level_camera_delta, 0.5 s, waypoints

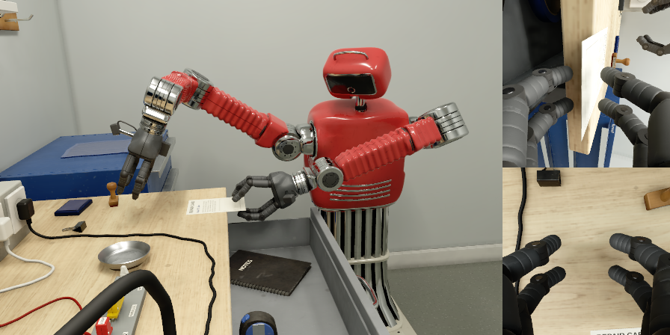R -306 328 1036, -42 91 0, -2 -1 100, 45, tips 18 -31 146, 18 30 146, -18 31 147, -18 -30 146. L -51 407 1103, -96 26 -6, -26 -96 -1, 26, tips 18 21 147, 18 -21 147, -18 -21 147, -18 21 147. Camera 562, -1 27 96, 100 5 0

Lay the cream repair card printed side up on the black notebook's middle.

R408500449499503503501t500500500i500500500m500500500r500499500 L499500500500500500479t500489500i500511500m500511500r500489500
